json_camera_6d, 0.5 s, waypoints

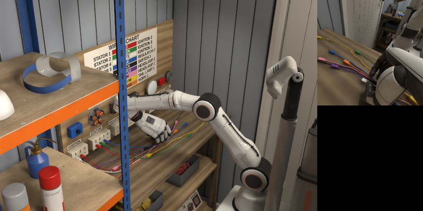R 3 164 1884, 14 63 76, 94 16 -30, 5, tips 24 47 154, 25 86 157, 9 61 105, -14 57 94, -31 55 85. Base. Camera 1011, 1 -89 -45
{"arm": {"position": [0.003, 0.164, 1.884], "rotation": [0.314, -0.758, 0.572, 0.939, 0.161, -0.303], "gripper": 0.005, "thumb": [0.024, 0.047, 0.154], "index": [0.025, 0.086, 0.157], "middle": [0.009, 0.061, 0.105], "ring": [-0.014, 0.057, 0.094], "little": [-0.031, 0.055, 0.085]}, "base": [0.000, 0.000, 0.000]}

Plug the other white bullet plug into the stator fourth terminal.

{"arm": {"position": [0.009, 0.177, 1.900], "rotation": [0.314, -0.758, 0.572, 0.939, 0.160, -0.303], "gripper": 0.005, "thumb": [0.024, 0.047, 0.154], "index": [0.025, 0.086, 0.157], "middle": [0.009, 0.061, 0.106], "ring": [-0.014, 0.057, 0.094], "little": [-0.030, 0.056, 0.085]}, "base": [0.000, 0.000, 0.000]}
